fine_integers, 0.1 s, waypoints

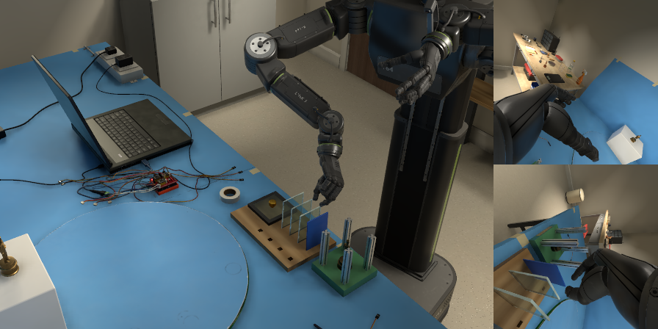R 486 -24 154, 60 -20 -77, 29 96 -2, 5, tips 13 27 104, 13 53 105, 5 37 62, -8 34 55, -18 33 50. L 502 130 572, 71 -61 -36, -61 -78 12, 81, tips 13 10 103, 18 -89 104, 3 -89 105, -11 -90 102, -24 -88 86. Base. Camera 1505 604 1142, -61 -53 -59, -65 76 0
48577,-2448,15358,3462,24350,-1521,521,1284,2683,10370,1306,5271,10464,509,3657,6158,-841,3372,5543,-1799,3296,4977,50231,12998,57214,21697,-6543,14242,8060,1264,1029,10332,1775,-8899,10427,332,-8948,10526,-1056,-9014,10208,-2365,-8788,8574,0,0,0

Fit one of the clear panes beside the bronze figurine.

48642,-7333,13584,4253,24181,-1938,300,1280,2721,10340,1296,5202,10427,495,3637,6232,-853,3520,5402,-1758,3248,5026,50231,12983,57216,21706,-6540,14255,8060,1263,1029,10332,1775,-8898,10428,332,-8947,10526,-1057,-9014,10208,-2365,-8788,8574,-79,6,7
